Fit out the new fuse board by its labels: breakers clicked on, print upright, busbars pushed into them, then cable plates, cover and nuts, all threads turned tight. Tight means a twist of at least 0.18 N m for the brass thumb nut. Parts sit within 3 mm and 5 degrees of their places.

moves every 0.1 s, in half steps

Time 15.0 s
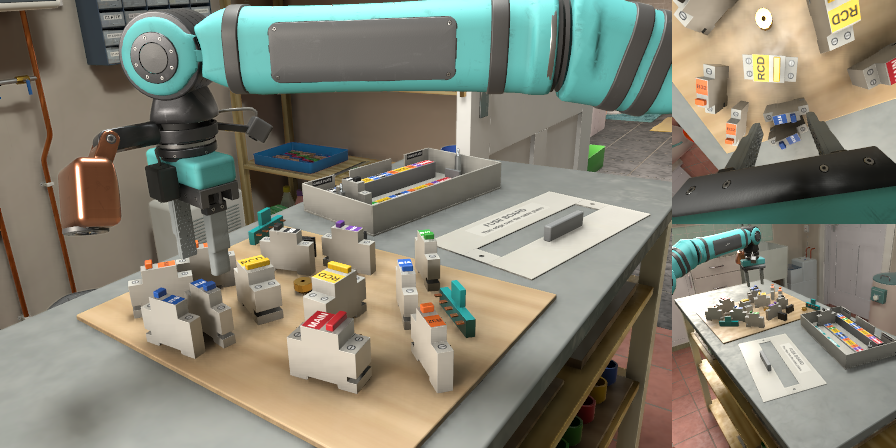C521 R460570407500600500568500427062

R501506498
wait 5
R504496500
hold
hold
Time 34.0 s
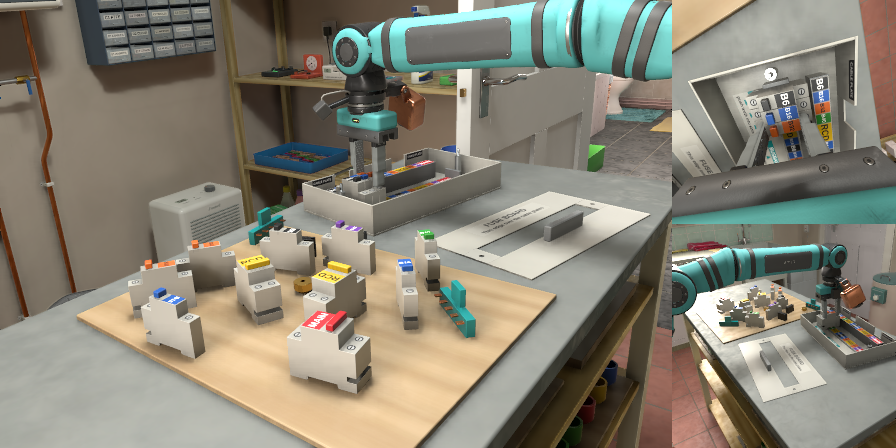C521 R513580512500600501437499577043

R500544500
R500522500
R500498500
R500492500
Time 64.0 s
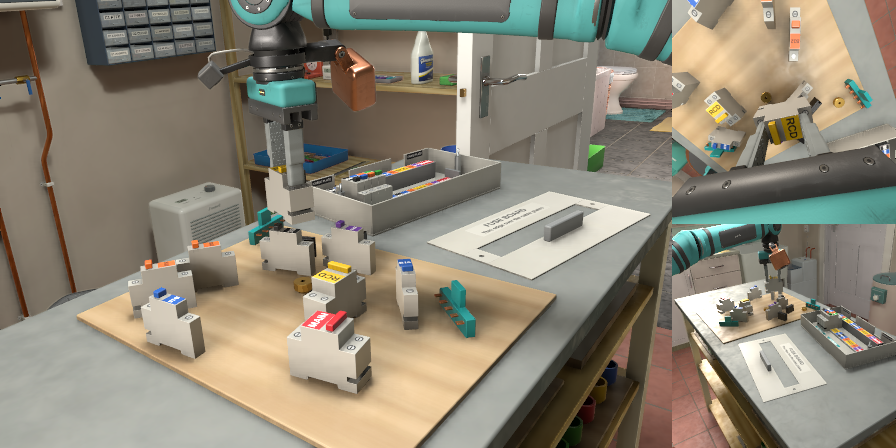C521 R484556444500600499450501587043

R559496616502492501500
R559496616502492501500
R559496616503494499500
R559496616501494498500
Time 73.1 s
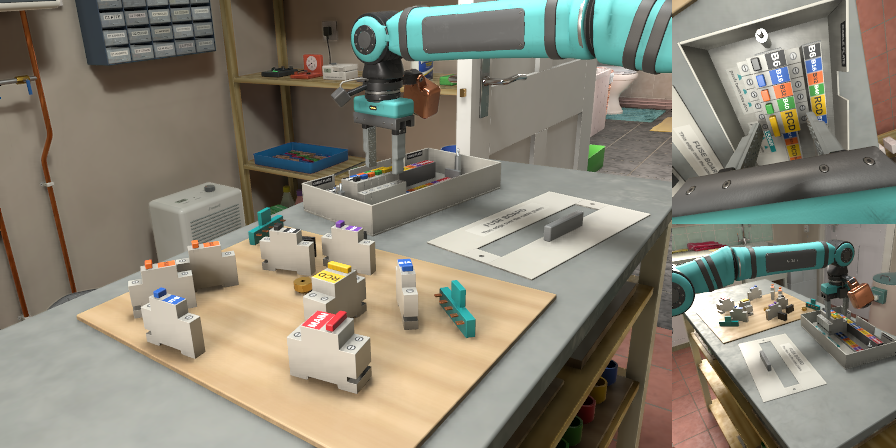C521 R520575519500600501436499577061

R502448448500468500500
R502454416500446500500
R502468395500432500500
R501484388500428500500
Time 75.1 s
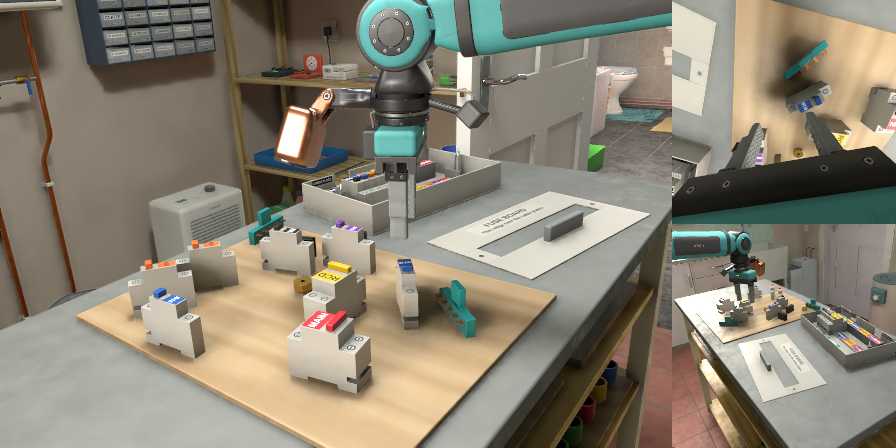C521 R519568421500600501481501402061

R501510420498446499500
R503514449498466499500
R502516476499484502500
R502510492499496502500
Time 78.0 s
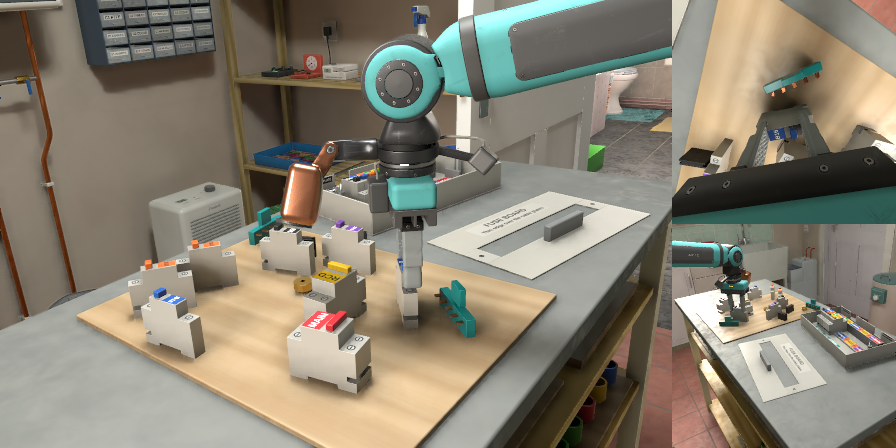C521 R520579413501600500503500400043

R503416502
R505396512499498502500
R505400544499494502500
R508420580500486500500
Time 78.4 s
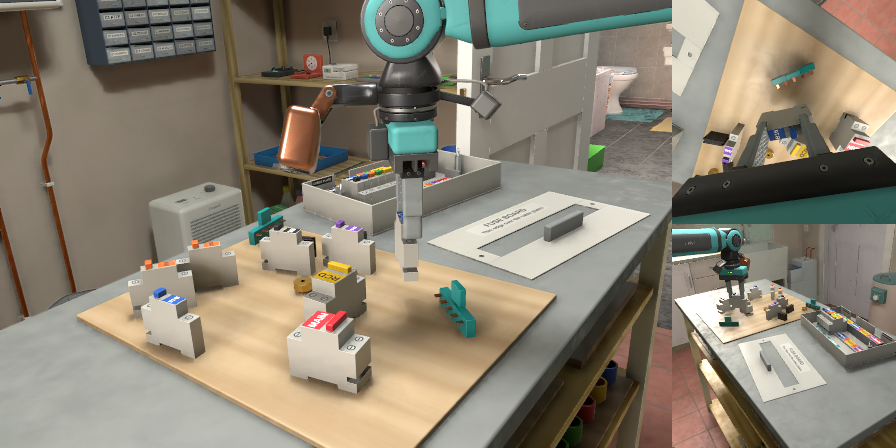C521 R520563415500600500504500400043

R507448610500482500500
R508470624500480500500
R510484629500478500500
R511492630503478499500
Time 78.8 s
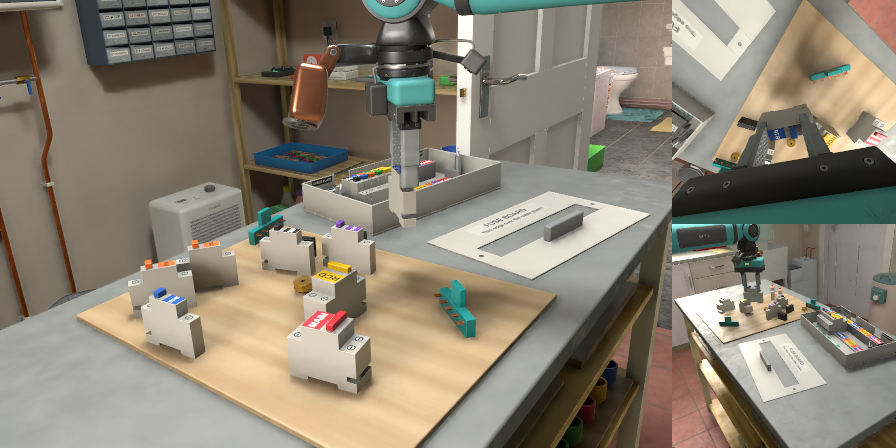C521 R521556437500600499517499401043

R511496630503478499500
R511496630502478501500
R511498630500478500500
R511496630500478500500
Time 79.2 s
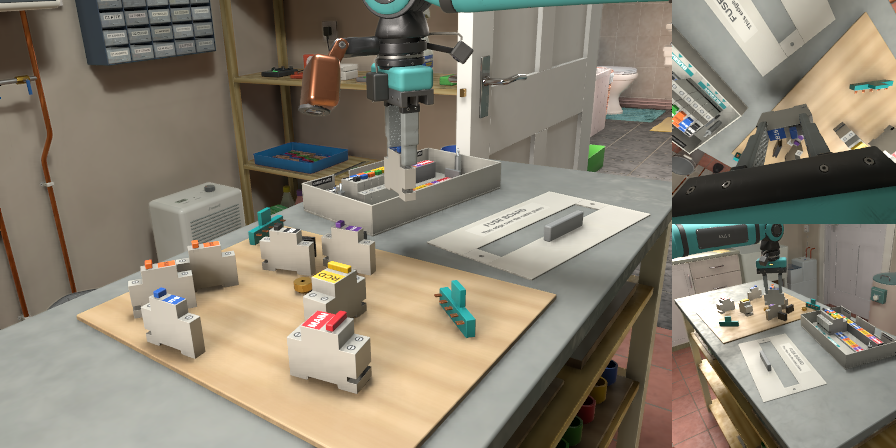C521 R523556461500600499531499405043

R510496629503478499500
R510498629503478499500
R510498629503478499500
R510498629500478500500
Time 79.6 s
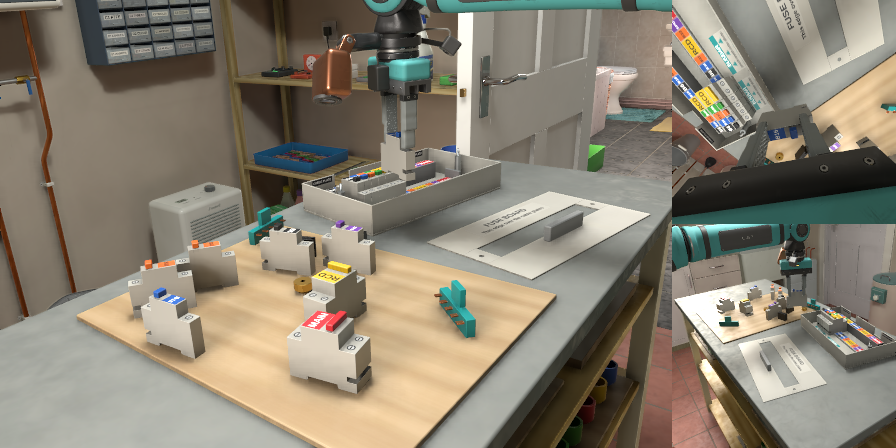C521 R524556485500600500544500410043

R510498629500478500500
R511498628500478500500
R511502628502478501500
R510506625502478501500
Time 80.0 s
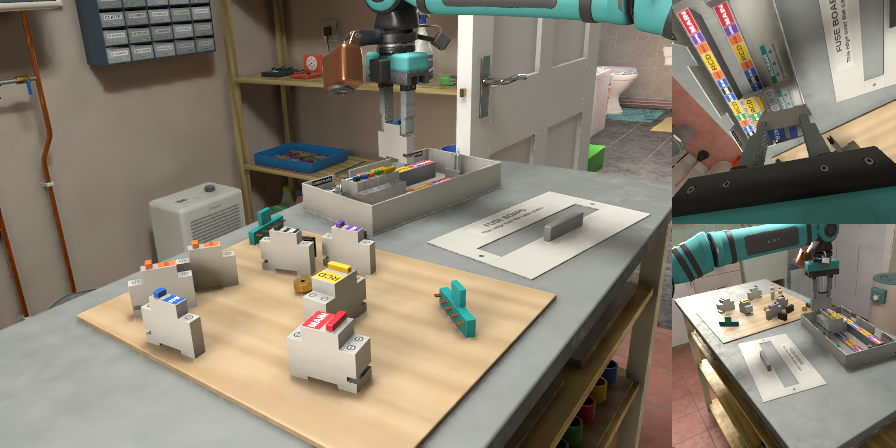C521 R526556509500600499556500417043

R508516603501482498500
R506522575501488498500
R504522537
R502516513502496501500
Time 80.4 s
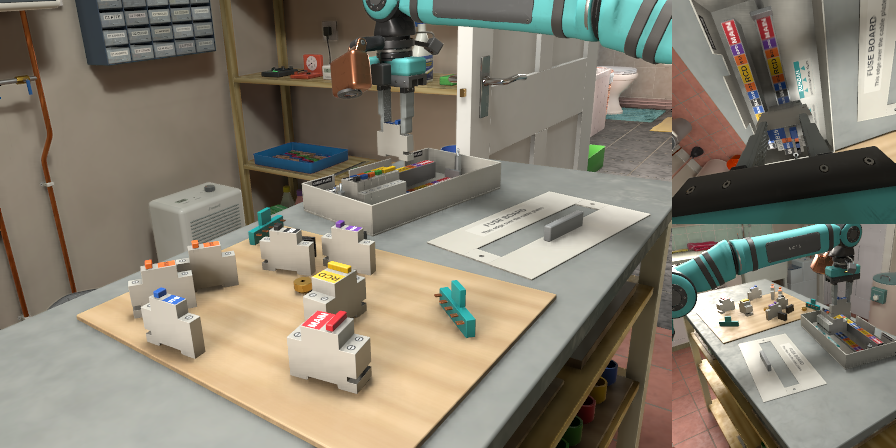C521 R527560524500600500563499423043

hold
hold
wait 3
R502498497
R500498496
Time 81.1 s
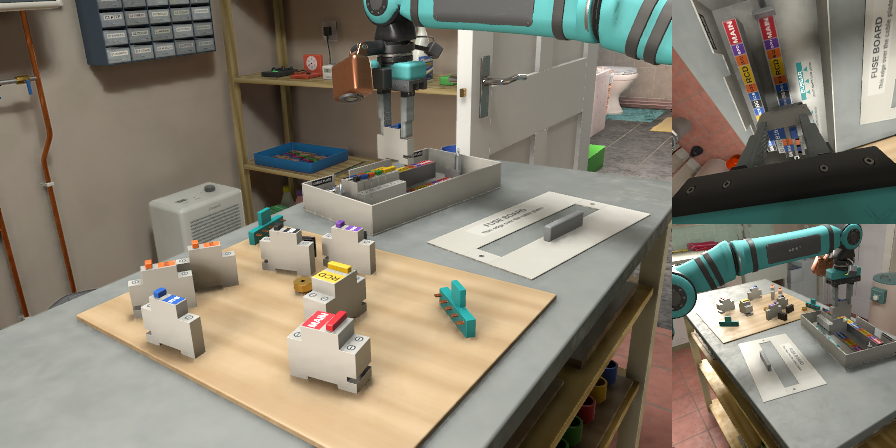C521 R527562524500600500564500423043

hold
hold
hold
R501518498500502500500
R503540499
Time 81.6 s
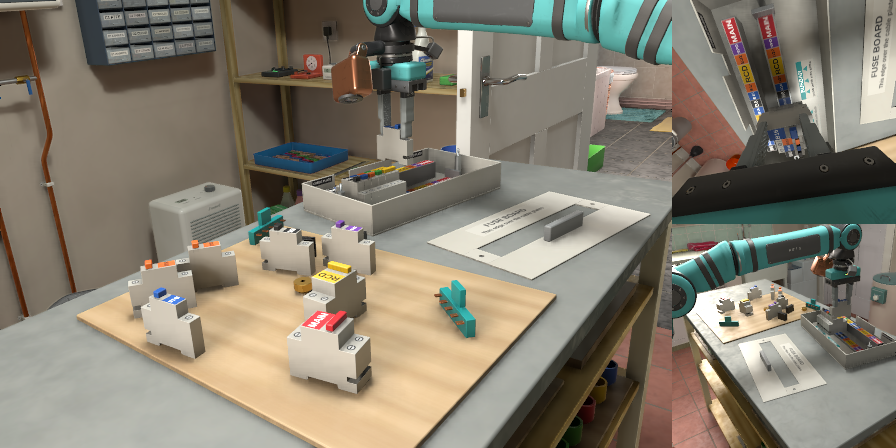C521 R526562524500600500564500423043

R501558498
R501560498
R499556497
R498550496
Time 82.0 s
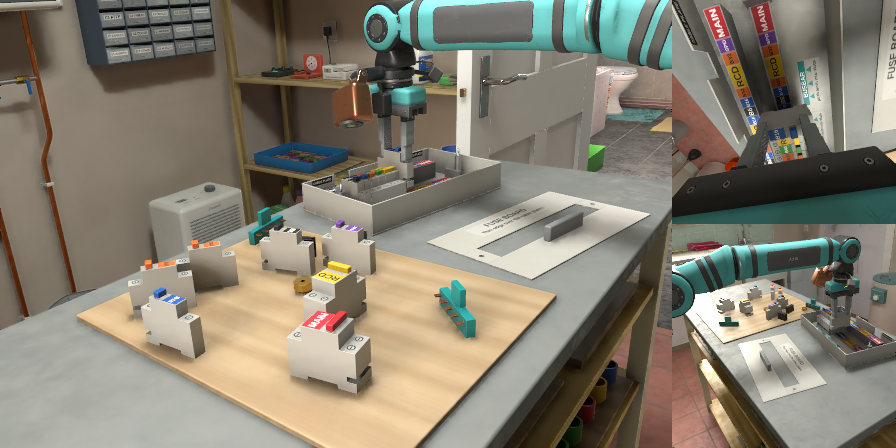C521 R526574524500600500563500423043

R498540495
R499530497
R501530498
R501534498
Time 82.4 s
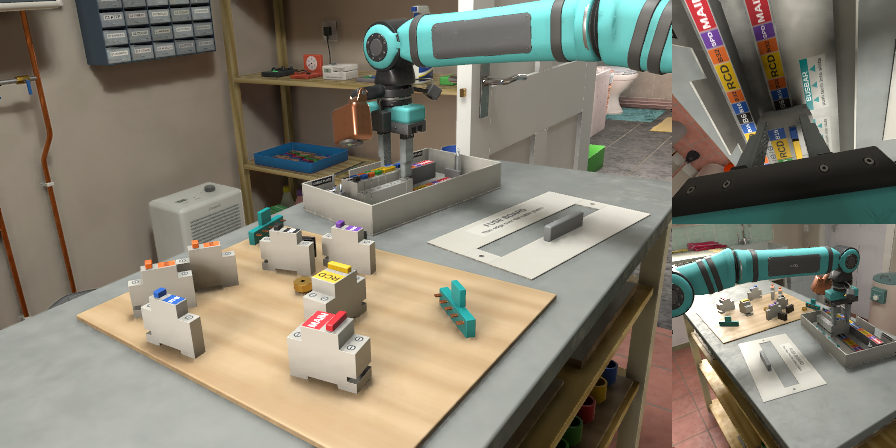C521 R526580524500600500563500423043

R501540498
R500544500
R500522500
R500498500
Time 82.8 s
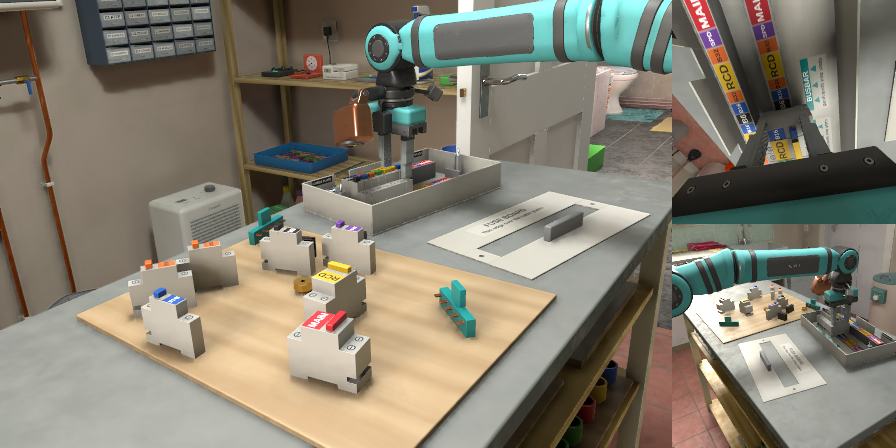C521 R526581524499600501563501423043

R501492498
hold
hold
hold
R501492498498500499519
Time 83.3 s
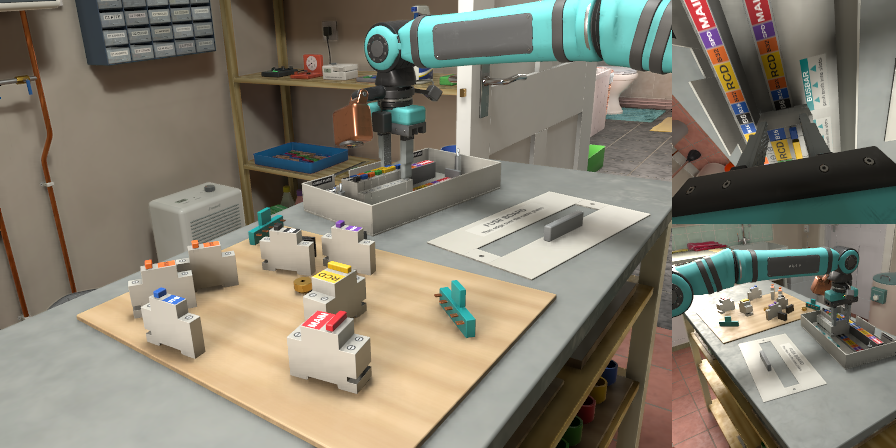C521 R526581524499600501563501423043

hold
hold
hold
R503484499
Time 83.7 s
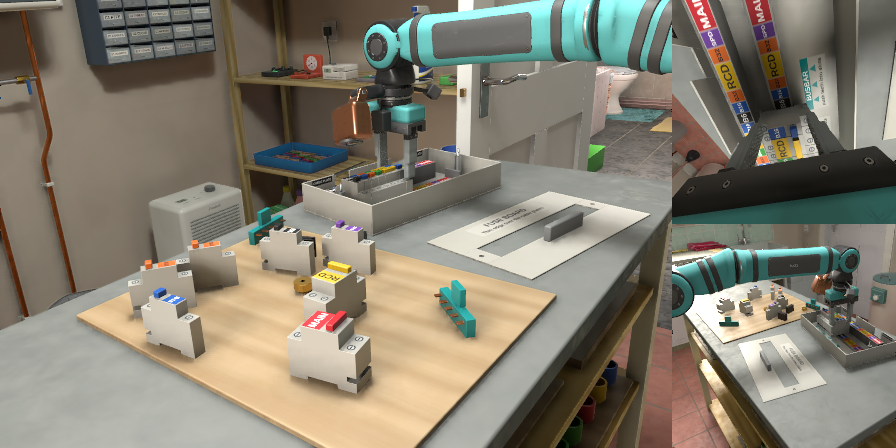C521 R526580524500600500563500423062

R501462498
R490444481500496500500
R471440449500492500500
R452450418500486500500
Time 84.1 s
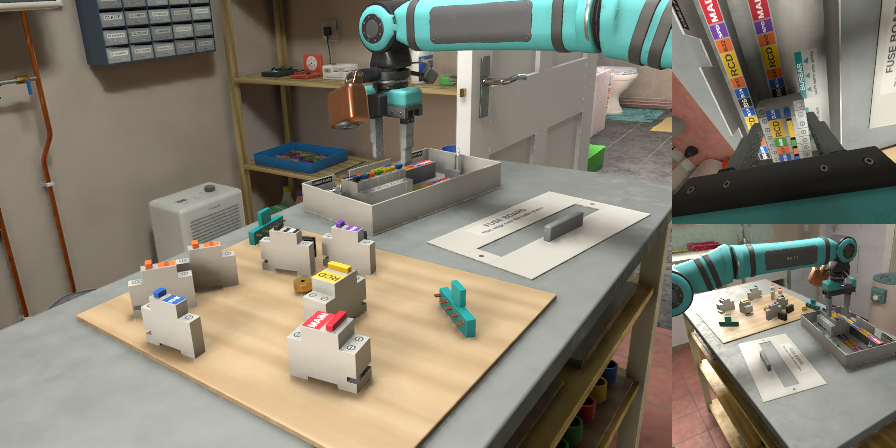C521 R523571519500600500566500425062

R440466395500482500500
R435482387500480500500
R432492384500478500500
R431496383500478500500
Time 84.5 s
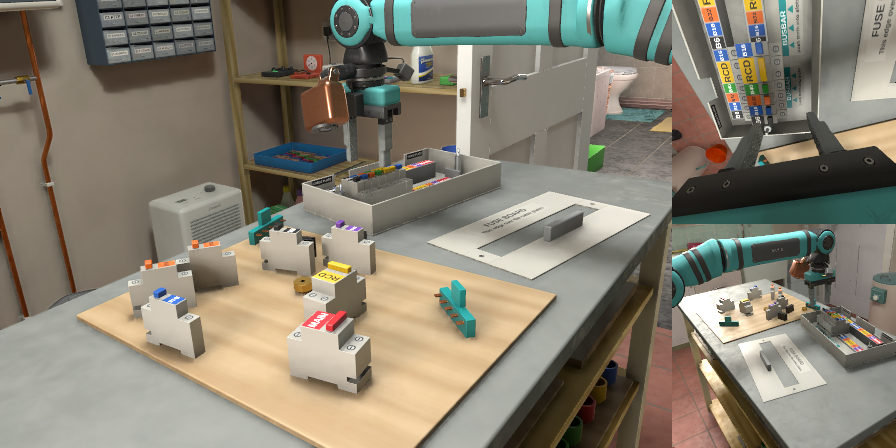C521 R511568499500600500575500434062

R431498383500480500500
R432496384500480500500
R431496385499480502500
R431496385499478502500
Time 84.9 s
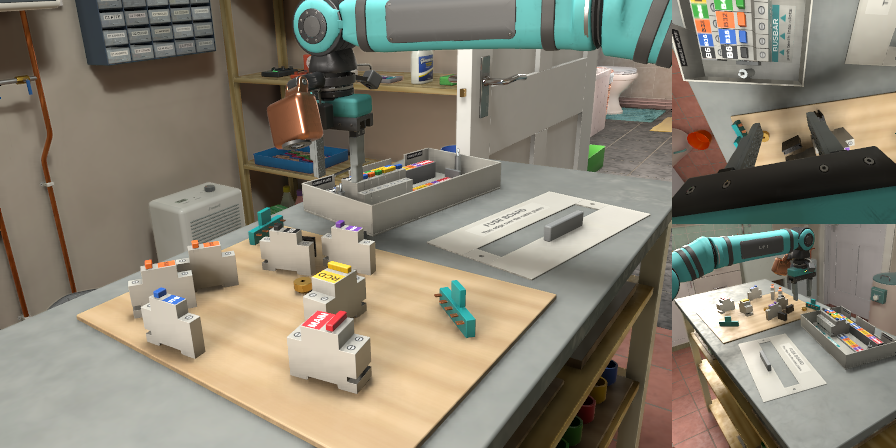C521 R497568477500600500583500444062

R432498384499480502500
R434498385500480500500
R434498385498480499500
R441502398497480501500
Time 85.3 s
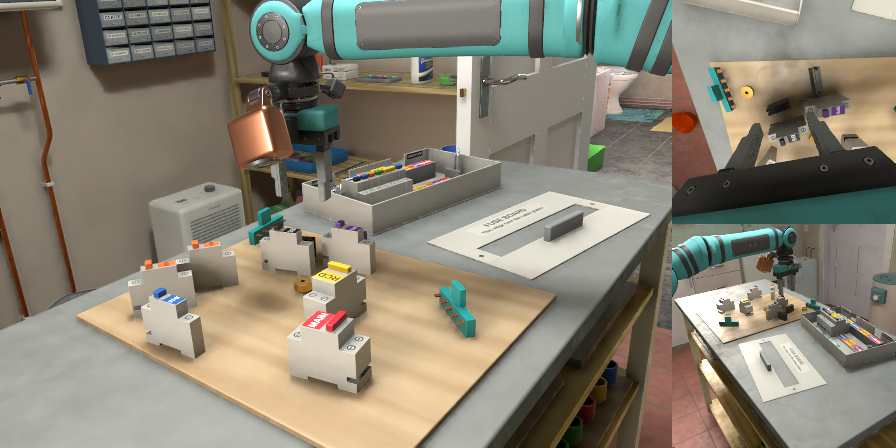C521 R485568456501600501590500456062

R452510418497484501500
R470514447499490502500
R487516474
R498512492
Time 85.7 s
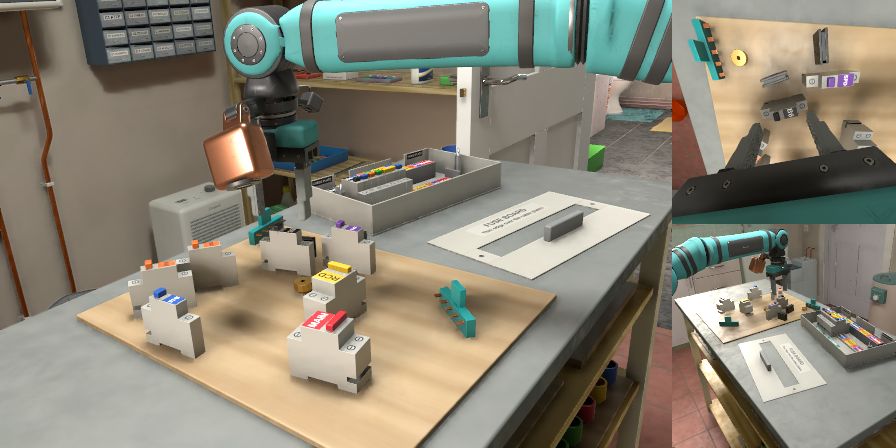C521 R479571447500600500592500461062

hold
hold
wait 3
R503496502
R505496503
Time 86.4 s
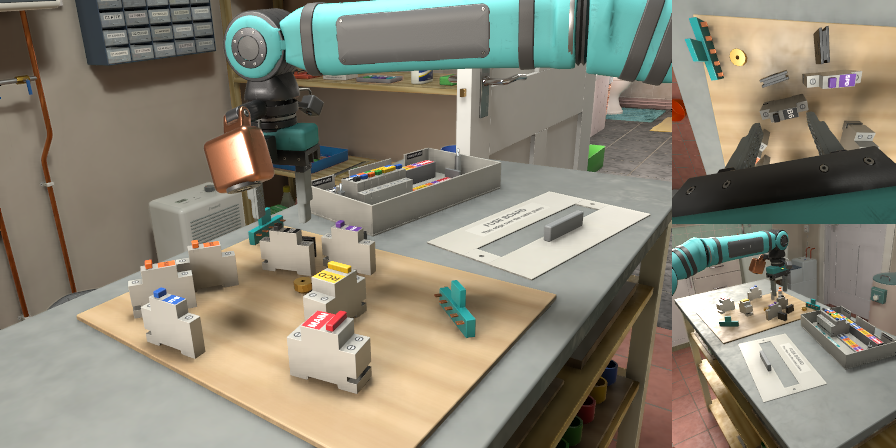C521 R479572447500600500592500461062

hold
hold
hold
R503518499
R503538499
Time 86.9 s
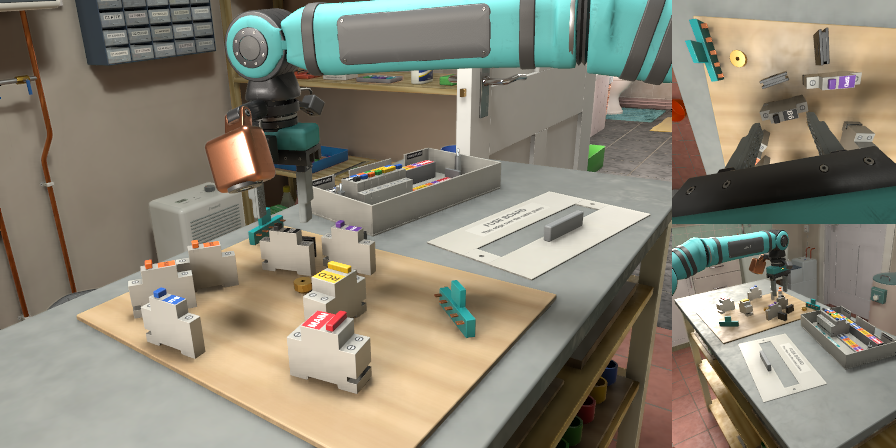C521 R479572448500600500592500461062

R503546499
R503536499
R504518500
hold
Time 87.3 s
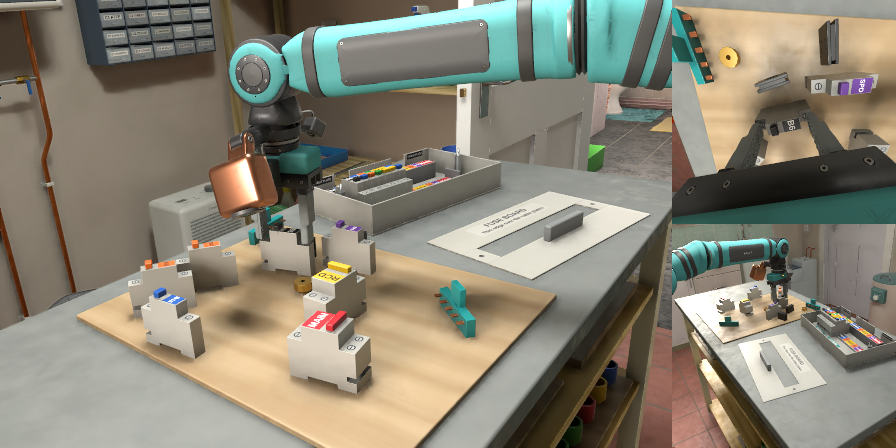C521 R479580447500600500592500461062

hold
R502498501
hold
hold
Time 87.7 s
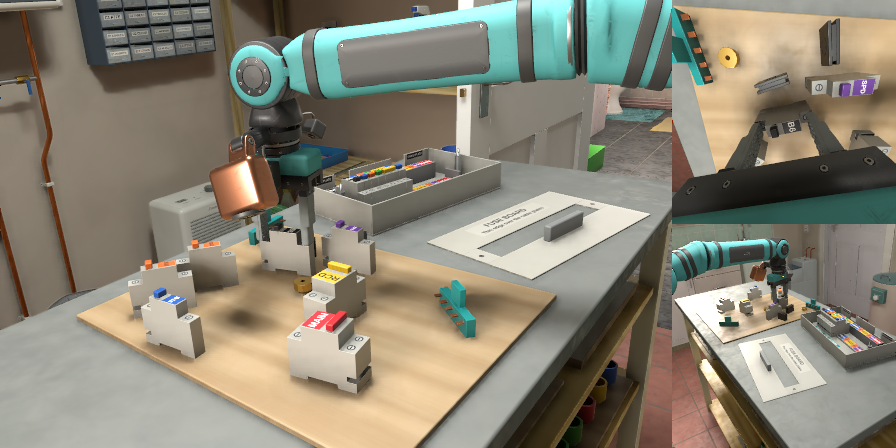C521 R479580448500600500592500461062

R503496499
R503496499500500500460
R503496499500500500460
R503496499500500500460
R503496499500500500490
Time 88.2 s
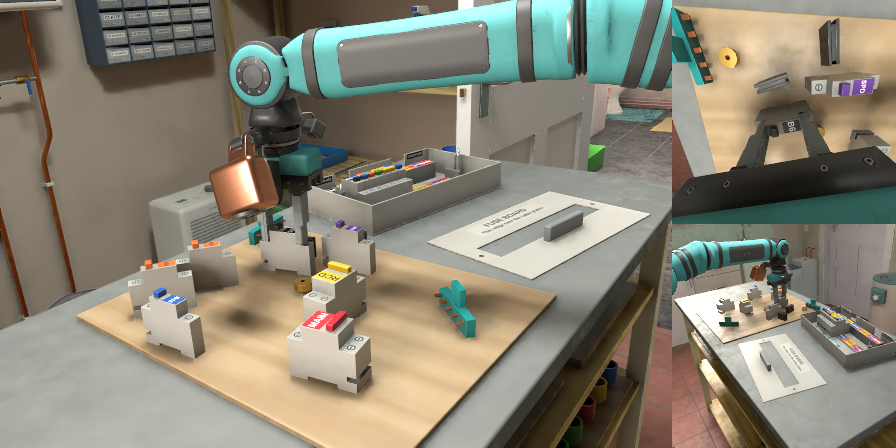C521 R479580447500600500592500461043

R503486499500500500490
R502464501500500500490
R503434502500502500500
R505404503500504500500
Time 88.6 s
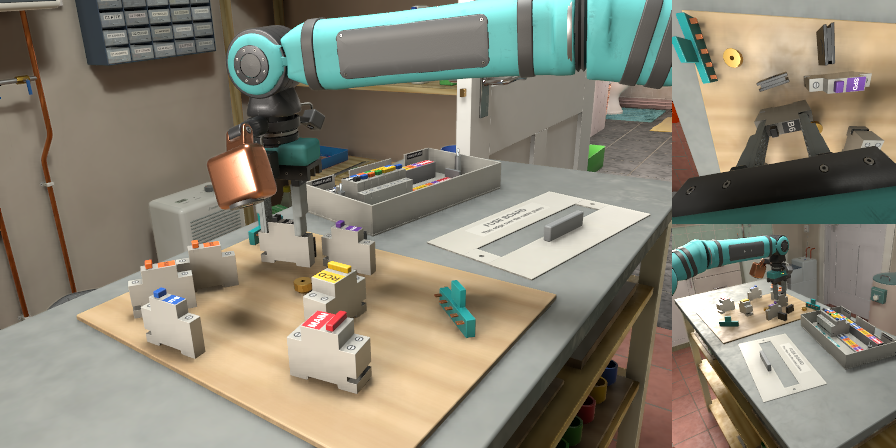C521 R479575448500600500592500461043

R513398514500520500500
R524412534500544500500
R535440552500566500500
R540460559502574501500
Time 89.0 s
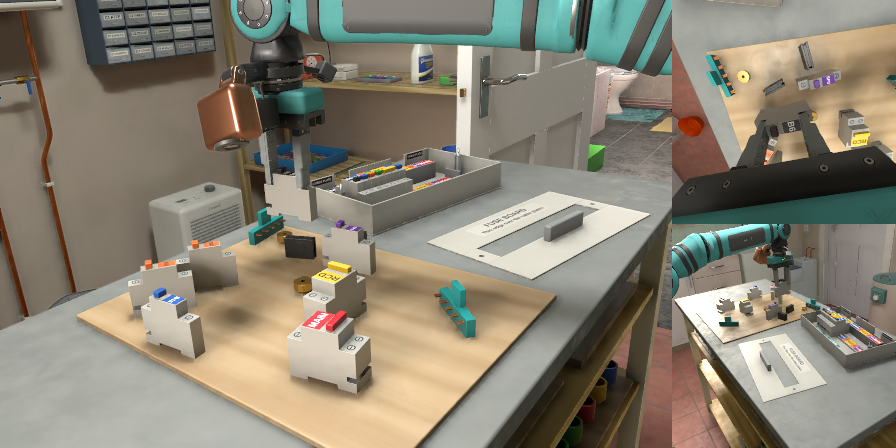C521 R483560453501600500580499440043

R540474559502576501500
R540484559502576501500
R540490559500578500500
R540492559500578500500
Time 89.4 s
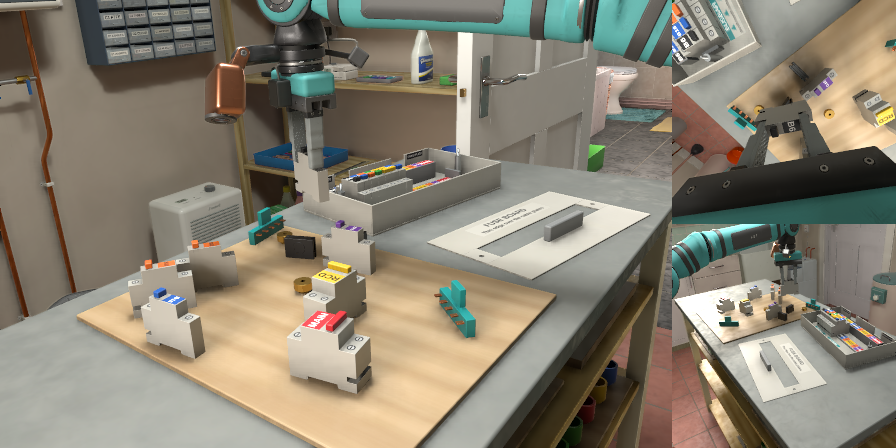C521 R490556464500600500542500409043

R540494559500578500500
R540496559502576501500
R542496560502576501500
R540496559502576501500
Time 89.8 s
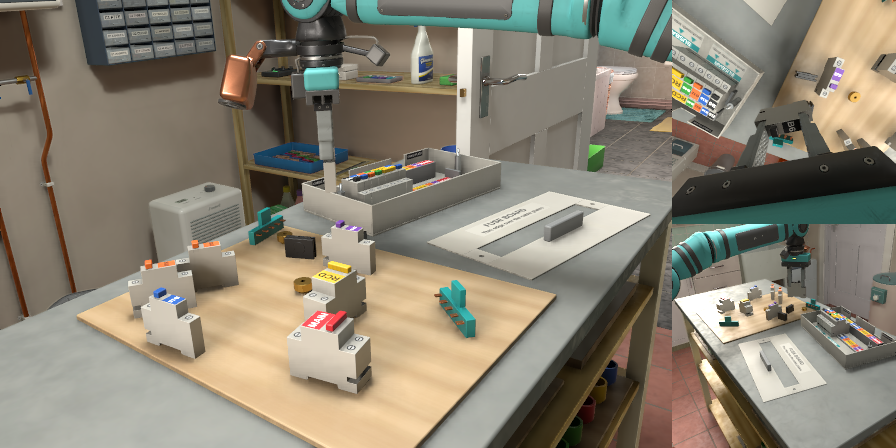C521 R496556474500600500494500400043

R540494559500578500500
R540496559500578500500
R540496559500578500500
R541496558502576501500
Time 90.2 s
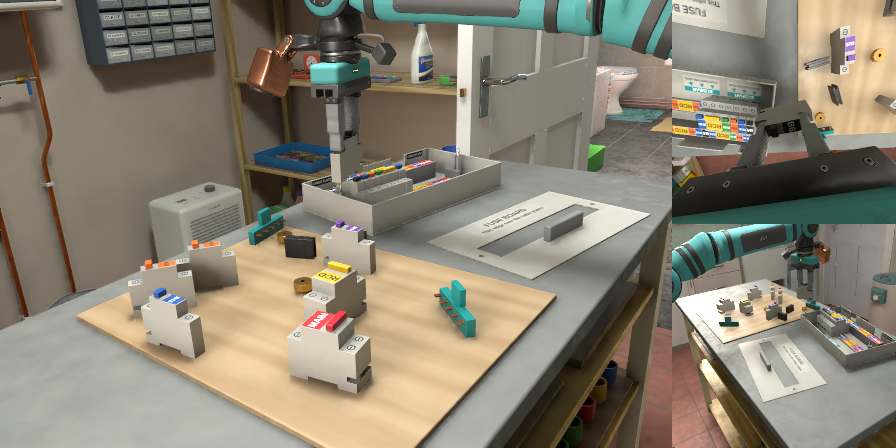C521 R502556484500600499452499412043

R540496559503576499500
R540496559501576498500
R540498559500578500500
R538498558500578500500
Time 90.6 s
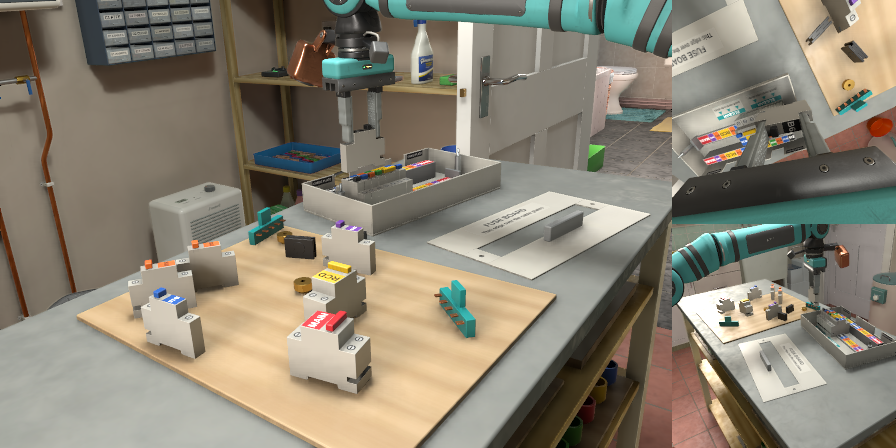C521 R510556496500600500413500451043

R541496558500578500500
R538496558501576498500
R540498559501576498500
R538498558501576498500
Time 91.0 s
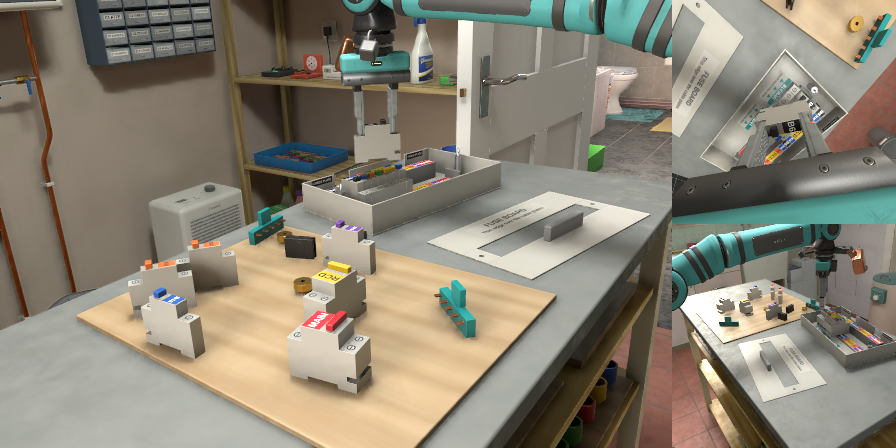C521 R517556507500600500400500498043

R541498558500578500500
R539498557500578500500
R539502557500578500500
R538504558500576500500
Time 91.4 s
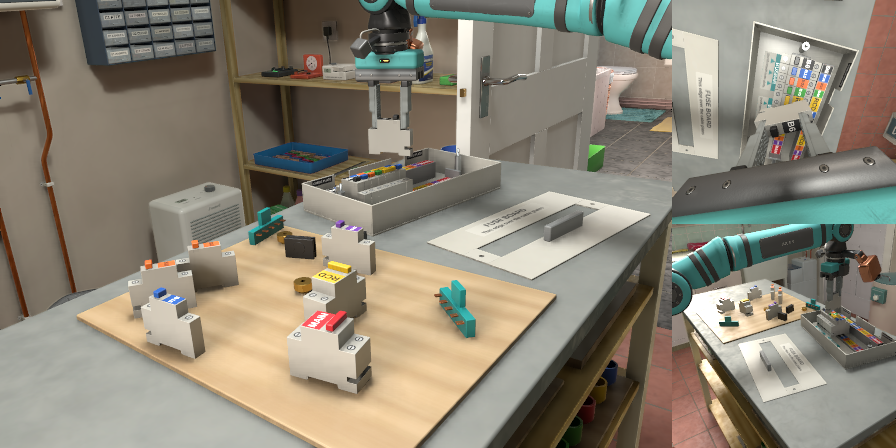C521 R524556518500600499412500547043

R535510552501568498500
R527516541501554498500
R518520524501536498500
R510518510
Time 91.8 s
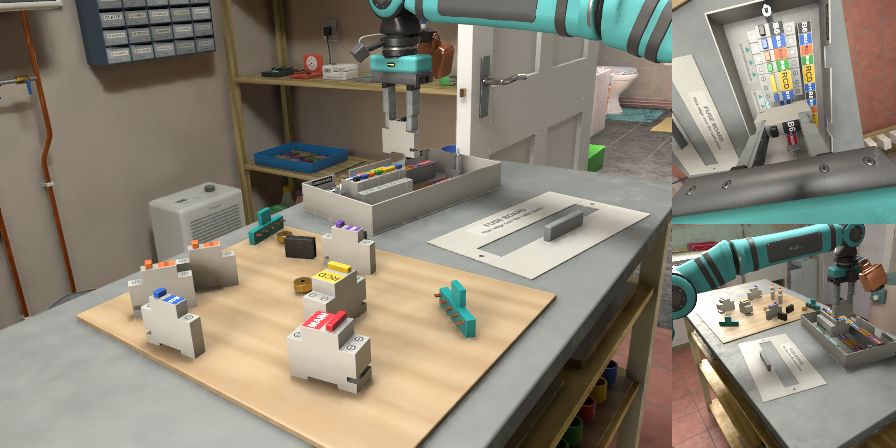C521 R529559526500600500433500574043

R503510502
hold
hold
hold
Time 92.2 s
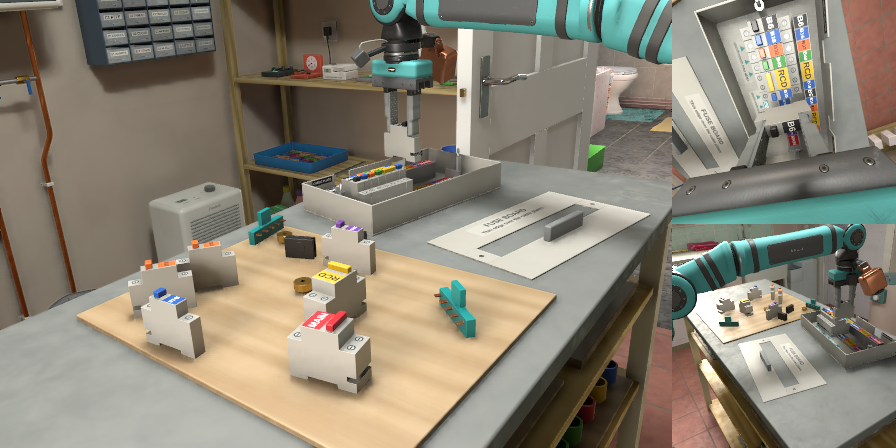C521 R530561527500600500436500577043

hold
hold
hold
R500498496
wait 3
R499518497
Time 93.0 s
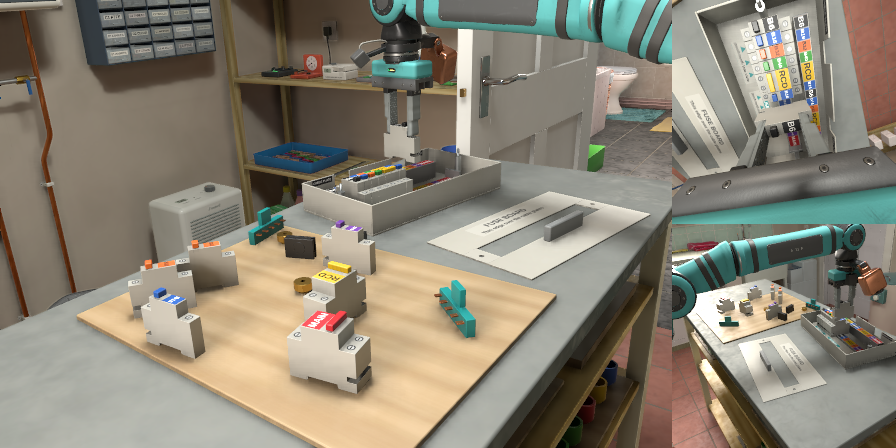C521 R530562527500600500436500577043

R499540497502502501500
R499558497
R500560496
R498556495
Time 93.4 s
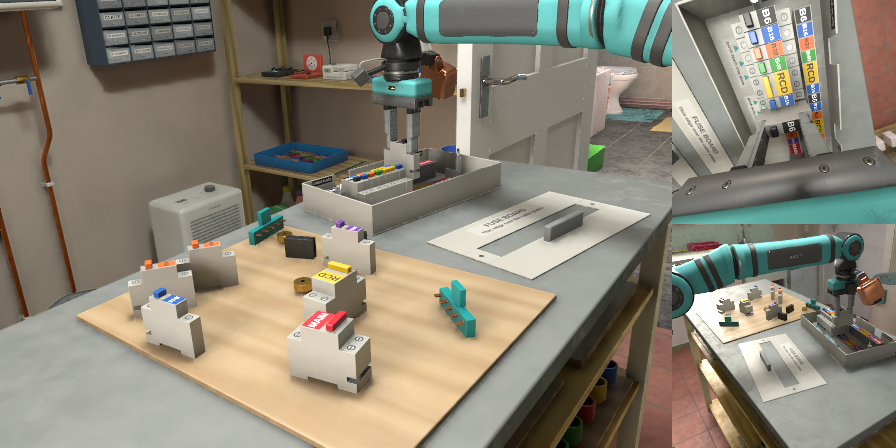C521 R529569527500600500437500578043

R498550495
R499538497
R499532497
R501530498
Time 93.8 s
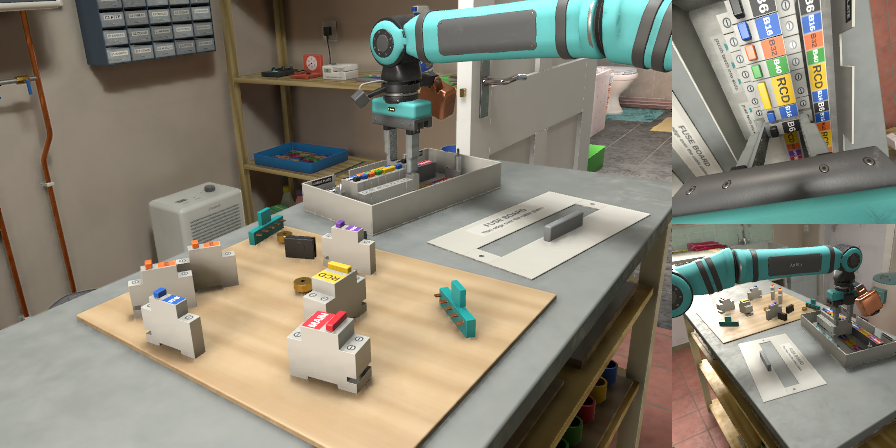C521 R529579526500600500437500577043

R501536498
R501540498
R500544500
R498522499
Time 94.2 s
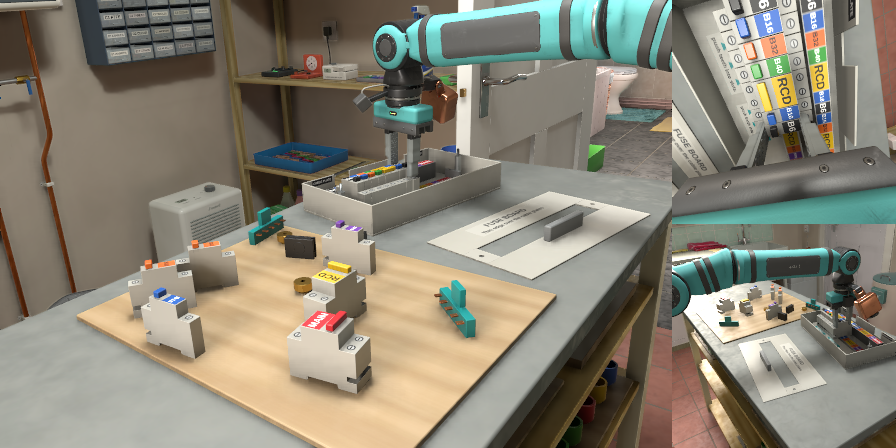C521 R529581526499600502437498578043

R501498498
R501492498
hold
R502490497
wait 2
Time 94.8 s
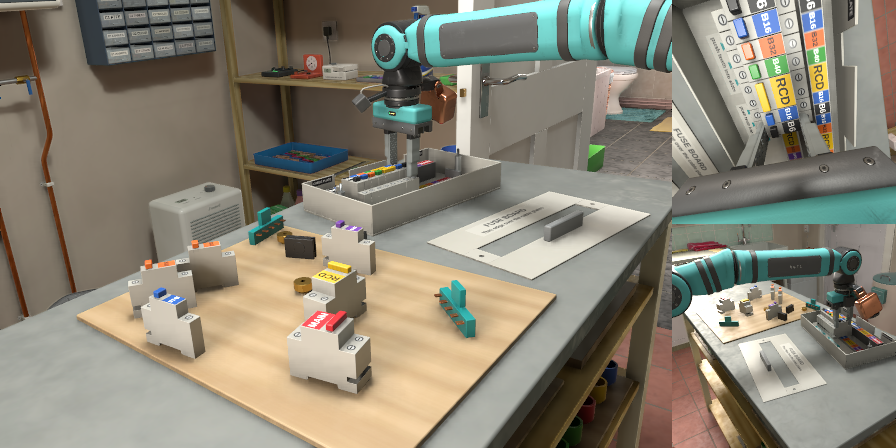C521 R529581526499600501437498578043

R502492497497500498519
hold
hold
hold
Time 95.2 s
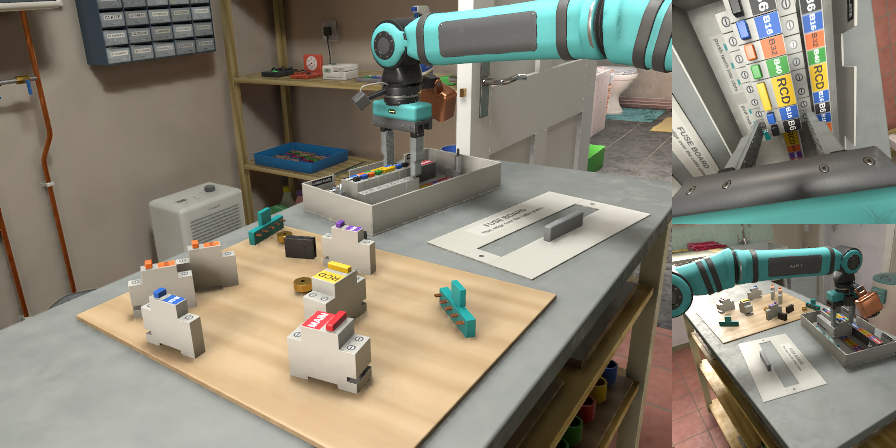C521 R529580526500600500437500578062

R501486498
R499462497
R490444481500498500500
R472440452502496501500
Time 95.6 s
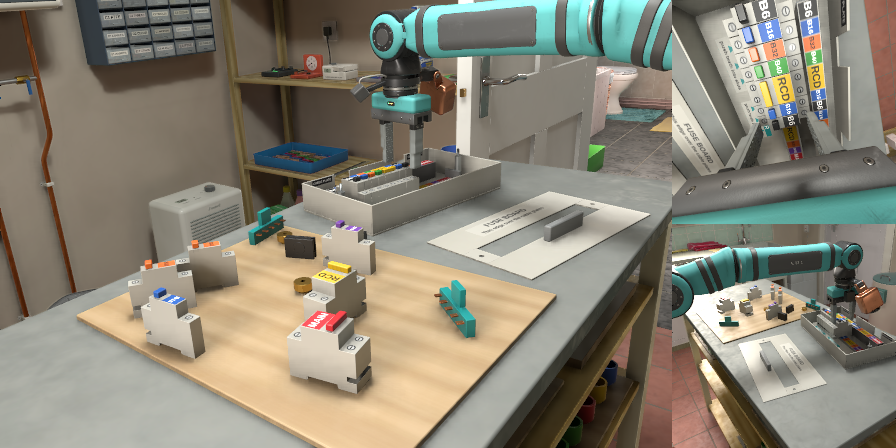C521 R529575526500600500437500577062

R451452420502494501500
R438466398500494500500
R432480388500492500500
R431490385500492500500
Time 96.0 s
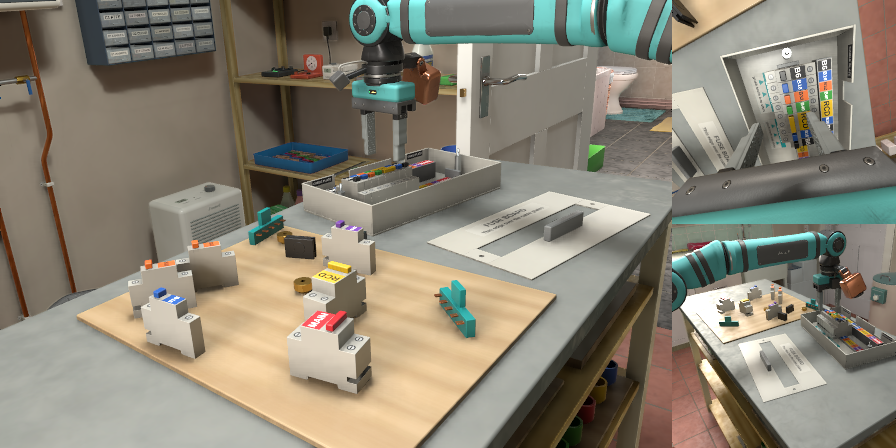C521 R518568509500600500434500575062

R431496385500492500500
R431498385500492500500
R431498385500492500500
R431496385499492502500
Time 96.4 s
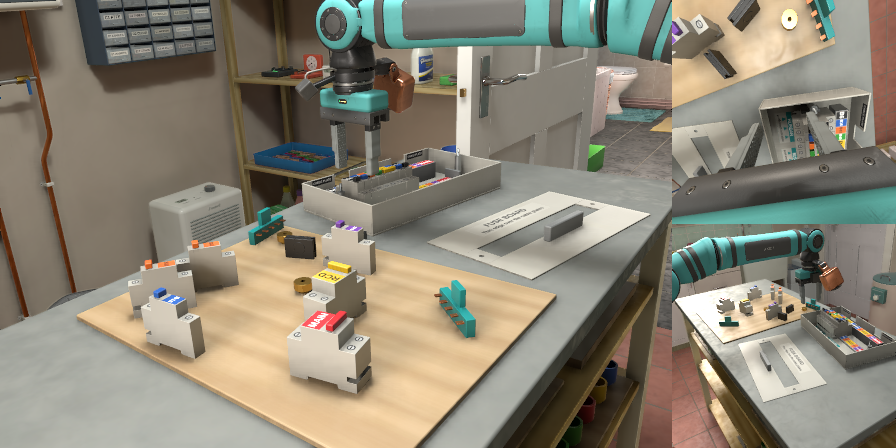C521 R505568488500600501430500571062

R433496386497492501500
R432496388497492501500
R432498388500492500500
R430498387500492500500
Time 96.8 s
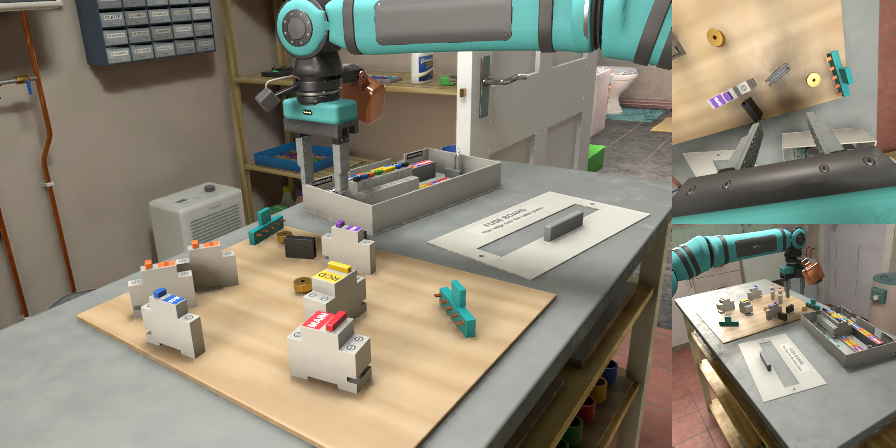C521 R492568468500600500426500568062

R431496385499492502500
R433496386499492502500
R433498386499492502500
R433498386499492502500
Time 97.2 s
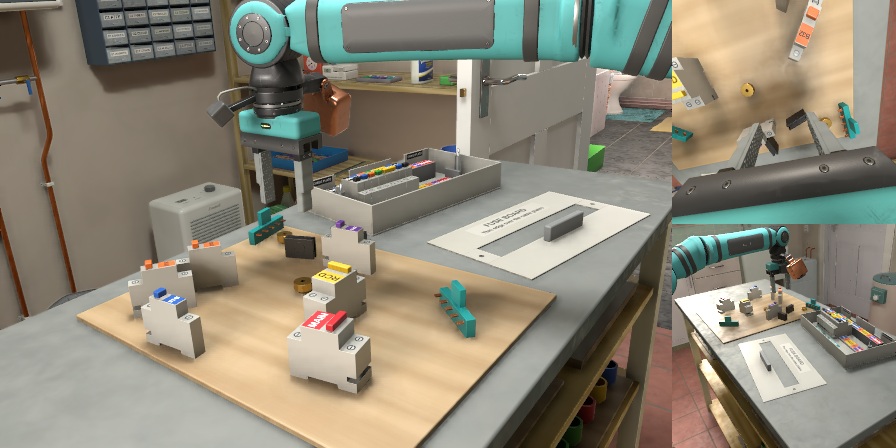C521 R479568447500600501423500564062

R432498388497492501500
R433496386498492499500
R432496388500492500500
R432498388499492502500
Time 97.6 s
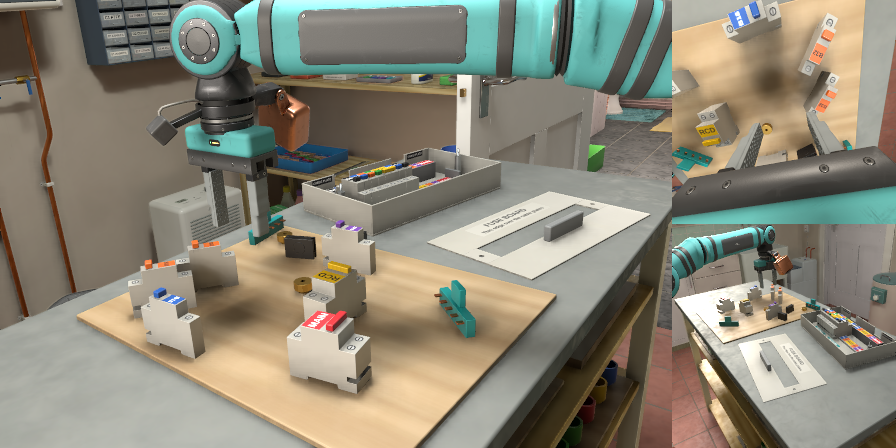C521 R466568426501600501420500560062

R435498387499492502500
R435500387497492501500
R439502397499492502500
R451510420499494502500
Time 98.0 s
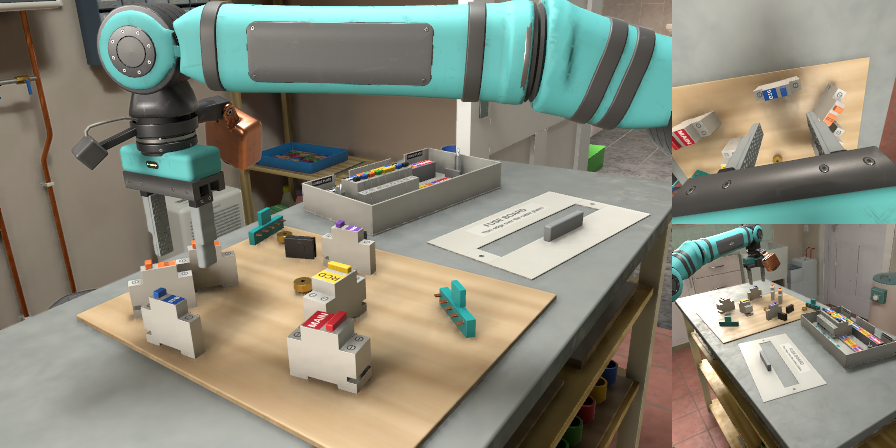C521 R455568408500600500417500556062

R469512448500496500500
R488514477
R498510492
hold
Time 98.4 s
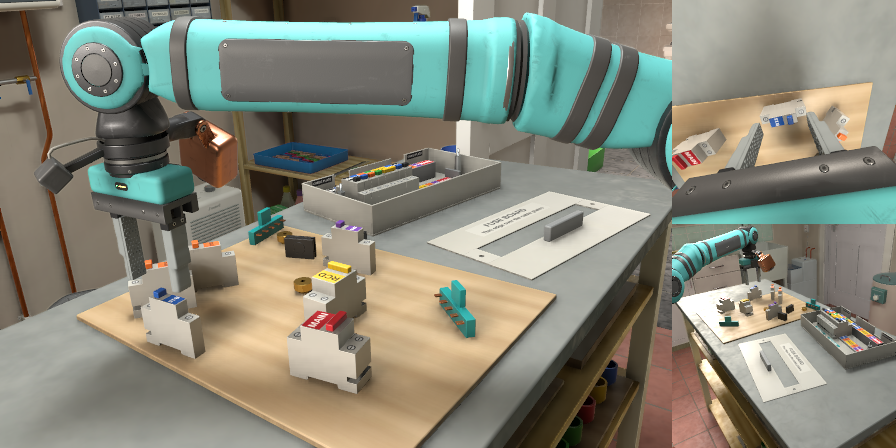C521 R449571399500600501416500554062

hold
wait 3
R503496502
R505496503
hold
